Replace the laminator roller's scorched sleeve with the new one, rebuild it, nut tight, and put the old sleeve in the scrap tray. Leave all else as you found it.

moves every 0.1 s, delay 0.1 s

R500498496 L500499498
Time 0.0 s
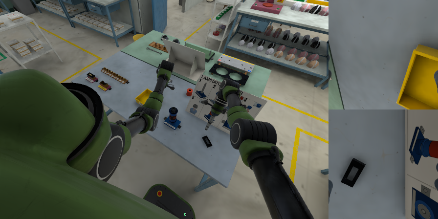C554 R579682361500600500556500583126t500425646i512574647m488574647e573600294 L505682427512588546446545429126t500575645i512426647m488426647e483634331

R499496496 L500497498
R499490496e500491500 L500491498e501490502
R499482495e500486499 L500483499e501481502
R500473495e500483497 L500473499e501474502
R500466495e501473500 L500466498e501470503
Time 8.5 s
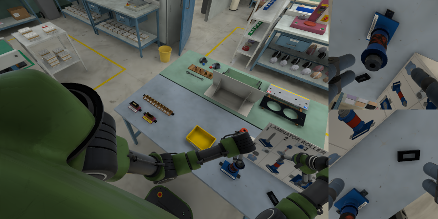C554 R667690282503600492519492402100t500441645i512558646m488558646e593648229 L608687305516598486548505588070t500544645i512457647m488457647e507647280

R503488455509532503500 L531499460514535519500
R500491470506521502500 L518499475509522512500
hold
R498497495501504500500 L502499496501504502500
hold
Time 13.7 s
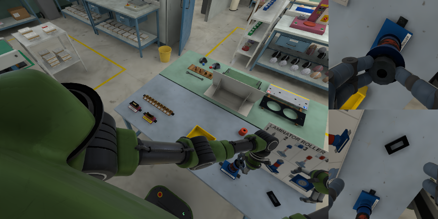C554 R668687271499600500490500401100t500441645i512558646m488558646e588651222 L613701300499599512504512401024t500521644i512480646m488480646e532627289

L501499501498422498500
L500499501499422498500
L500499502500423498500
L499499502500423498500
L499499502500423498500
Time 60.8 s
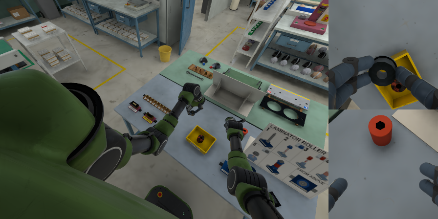C554 R630719362552585507514500401091t500445645i512553647m488554647e576636265 L553692382491600498598509520025t500522645i512480646m488479646e491646308

hold
Lm500511497
R500499499
hold
hold
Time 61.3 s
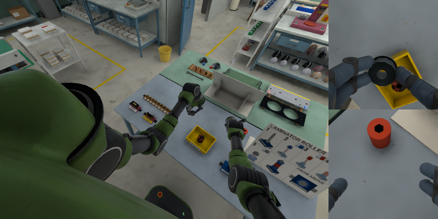C554 R631719362552585507514500401091t500445645i512553647m488554647e577635266 L554692382491600498598509520025t500522645i512480646m488479646e492646309

hold
hold
hold
Re500504500 Le502502503
Re499509498 Le502505503
Re499515496 L500498499e503508504
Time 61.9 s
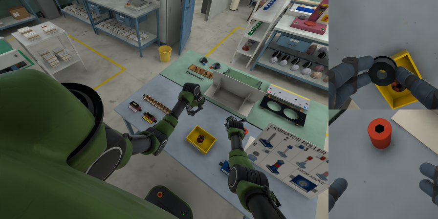C554 R631718362552585507514500401091t500445645i512553647m488554647e577636265 L554691382491600498598509520025t500522645i512480646m488479646e492646309

Re498517495 Le503510504
R500498498e498520495 Le503512504
Re498522495 Le503514505
Re498524495 Le504516505
Re498526495 Le504518506
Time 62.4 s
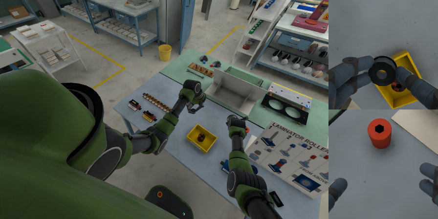C554 R631711362552585508514500401091t500445645i512553647m488554647e576639262 L554685382491600498598509520025t500522645i512480646m488479646e492645310

R499498499e498528496 Le505519507
Re498529496 Le505520507
Re499529497 Le505521508
Re499529498 Le506521508
Re500529499 Le506521509
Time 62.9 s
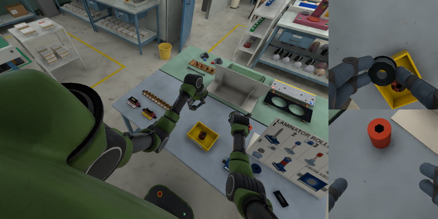C554 R631700362552585508514500401091t500445645i512553647m488554647e575640259 L554674382491600498598509520025t500522645i512480646m488479646e494643312

Re500529500 Le506521509
Re500528500 Le507521509
Re500527501 Le507520510
Re501526502 Le507520510
Re501526502 Le507519510
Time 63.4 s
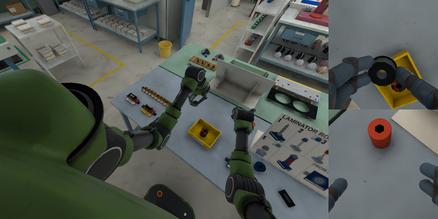C554 R631689362552585508514500401091t500445645i512553647m488554647e574640259 L554662382491600498598509520025t500522645i512480646m488479646e496640314

Re501526503 Le507519510
Re501525504 Le507519510
Re502525504 Le508518511
R500499499e502525505 Le508518511
Re502525505 Le508518511
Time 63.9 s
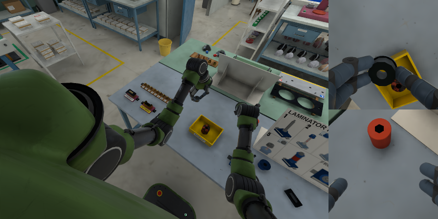C554 R631677362552585508514500401091t500445645i512553647m488554647e574640259 L554651382491600498598509520025t500522645i512480646m488479646e498637318

Re502524506 Le508517511
Re502520506 Le507514510
R500499499e502516505 Le506511509
Re502513505 Le505509507
L499500498
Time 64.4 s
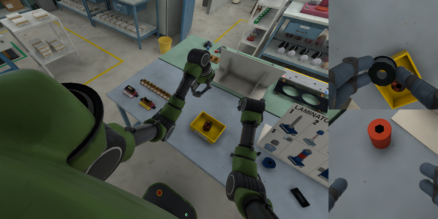C554 R631669362552585508514500401091t500445645i512553647m488554647e575640261 L554643382491600498598509520025t500522645i512480646m488479646e500635321

Re501508504 Le503505505
hold
hold
hold
hold
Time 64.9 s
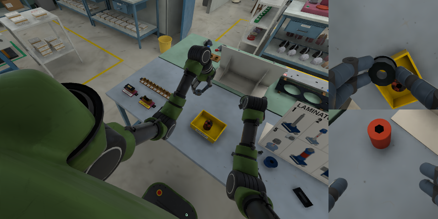C554 R631666362552585507514500401091t500445645i512553647m488554647e575639261 L553640382491600498598509520025t500522645i512480646m488479646e501634322

R515501502500505500500
R531502505500510500500
R550503508501516500500
R560503510501519500500
R558502509501518500500
R548501507500515500500 L500499499
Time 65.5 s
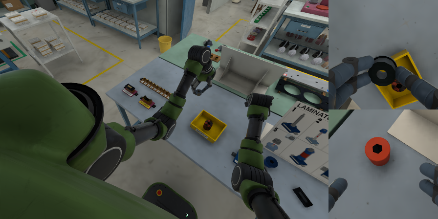C554 R649668365553585497494500400091t500445645i512553647m488554647e583629270 L553640382491600498598509520025t500522645i512480646m488479646e501634322

R531500504
R516499501500505499500
hold
hold
hold
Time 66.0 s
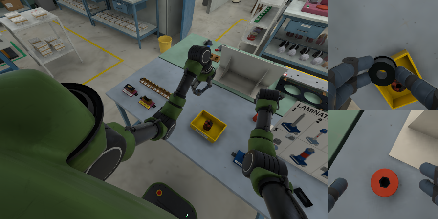C554 R657668366552585492486500401091t500445645i512553647m488554647e587623275 L553640382491600498598509520025t500522645i512480646m488479646e501634322

hold
R499511499t500509500i500492500m500491500
R498523500501499500500t500513500i500488500m500488500
R498530500t500512500i500488500m500488500
R499531499t500512500i500488500m500488500
